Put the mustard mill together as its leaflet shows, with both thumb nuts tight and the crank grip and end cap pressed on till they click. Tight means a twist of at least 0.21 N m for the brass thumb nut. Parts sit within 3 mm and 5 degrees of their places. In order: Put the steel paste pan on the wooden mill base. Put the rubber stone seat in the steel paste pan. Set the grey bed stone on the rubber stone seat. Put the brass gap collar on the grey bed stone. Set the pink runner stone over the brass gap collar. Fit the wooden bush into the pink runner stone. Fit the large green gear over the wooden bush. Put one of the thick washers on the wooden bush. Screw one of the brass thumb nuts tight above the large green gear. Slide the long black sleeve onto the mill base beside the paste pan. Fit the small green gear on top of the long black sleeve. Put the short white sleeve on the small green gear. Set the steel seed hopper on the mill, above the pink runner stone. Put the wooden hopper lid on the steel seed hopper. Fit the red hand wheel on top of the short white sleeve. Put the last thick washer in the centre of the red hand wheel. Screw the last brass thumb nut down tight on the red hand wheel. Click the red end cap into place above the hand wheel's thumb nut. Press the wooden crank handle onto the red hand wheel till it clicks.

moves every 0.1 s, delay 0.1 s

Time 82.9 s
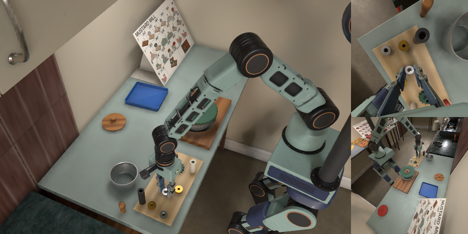C546 R491760411500600500420500560027e548625427

hold
hold
hold
R500492501
R501483503
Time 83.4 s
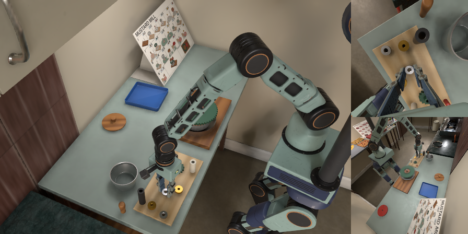C546 R491759411500600500420500561027e548624427

R504473512
R508467522
R512468533
R515472540
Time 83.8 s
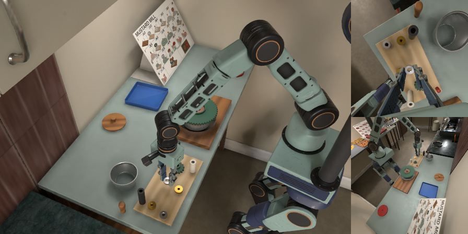C546 R494746420500600500420500561027e557615433

R515477544
R516480546
R517483547e521487514
R517484548
